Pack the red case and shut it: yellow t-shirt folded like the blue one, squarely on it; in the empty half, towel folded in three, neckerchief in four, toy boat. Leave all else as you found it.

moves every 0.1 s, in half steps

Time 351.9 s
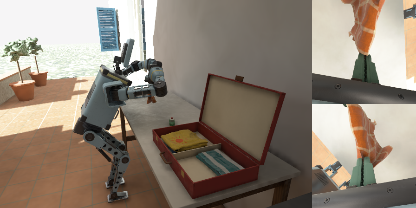C517 R480605697481594530595525479002e504583611 L487605727474596496406475521002e447561783

R485492480499480506500 L465492483499480506500e487486508
R485494480499480504500 L465492483499480504500e487490510
R485494482499480504500 L465492483499480504500
R485492482499480504500 L465490483499480506500
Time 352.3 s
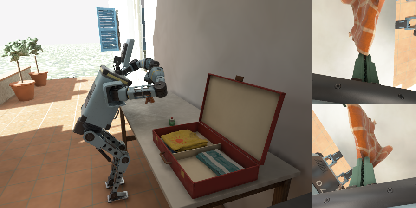C517 R477604693474593526596529493002e504584609 L479604723471595491404472507002e444558785

R485492482499482504500 L465492483499482506500
R485494484499482504500 L467494485499482504500
R485494484497482505500 L469492485497482505500
R486492486497482505500 L471492484497482505500
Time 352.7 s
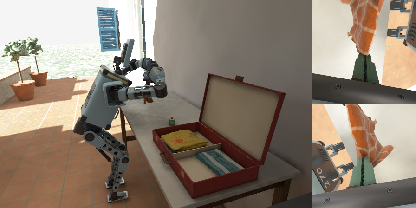C517 R474602689468592521595532506002e504585609 L472602720469594486405468494002e442557788

R488494486499484504500 L471492484499484504500
R488494486499484504500 L471492484499484504500
R488494488499484504500 L473494484497484505500
R488494490497484505500 L473494486497486505500
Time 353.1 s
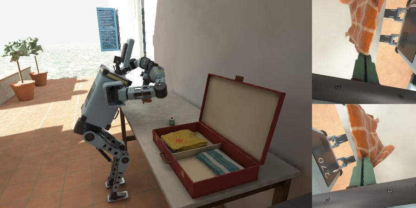C517 R471600686463591516592535517002e504585610 L466601716469593481408465483002e440556789

R490496489496486503500 L474494488498486502500
R490496489498488502500 L478494487498486502500
R488496490498488502500 L478494487498488502500
R491496491498488502500 L480496489498490502500e497506507
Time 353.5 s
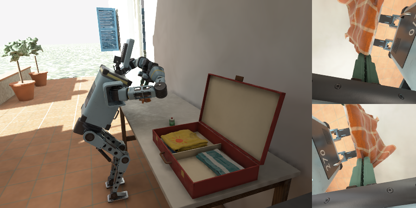C517 R469600684460591510589537525002e504585611 L461600713469592477410463475002e438555791

R495498495 L489498494498494502500
hold
hold
hold
